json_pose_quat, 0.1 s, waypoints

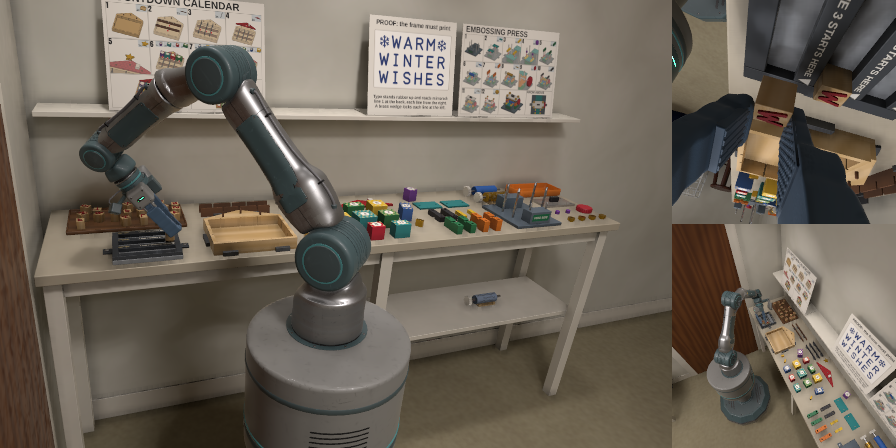R 368 343 71, 11 -59 -80, 98 19 -1, 23. Base. Camera -867 211 609, 90 -21 -38, -19 -98 9
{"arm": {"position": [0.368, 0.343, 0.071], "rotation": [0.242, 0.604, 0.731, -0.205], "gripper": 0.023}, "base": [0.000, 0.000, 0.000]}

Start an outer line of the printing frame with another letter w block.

{"arm": {"position": [0.367, 0.342, 0.060], "gripper": 0.019}, "base": [0.000, 0.001, 0.001]}
